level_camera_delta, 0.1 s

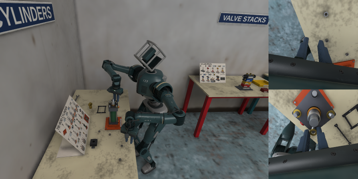R -119 724 1109, 1 100 0, -91 1 41, 19. L 7 814 740, 1 100 0, -91 0 41, 25. Base. Camera 967, 2 48 88, 100 -5 0

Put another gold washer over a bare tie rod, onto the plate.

R500507500500500500497 L500500500
